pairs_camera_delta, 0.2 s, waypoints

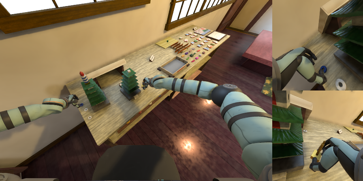R 54 -35 716, -41 55 73, -2 -80 59, 12, tips 14 21 91, 14 55 92, 5 37 58. L -396 84 633, 22 47 85, 51 69 -51, 24, tips 13 -14 90, 13 -64 91, 5 -37 62. Base. Head 0 46. Camera 596, 0 -60 -80

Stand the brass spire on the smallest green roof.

R: position x=-1 y=-28 z=-39 rotation rx=+0.0 ry=-4.0 rz=-5.5 grip=-12 thumb thumb_x=+1 thumb_y=+9 thumb_z=-3 index index_x=+1 index_y=-9 index_z=-4 middle middle_x=+0 middle_y=+0 middle_z=-2 | L: position x=+0 y=+0 z=+0 thumb thumb_x=+0 thumb_y=+1 thumb_z=+0 index index_x=+0 index_y=+0 index_z=+0 middle middle_x=+0 middle_y=+0 middle_z=-1 | base forward=+0 left=+0 turn_left=+0.0
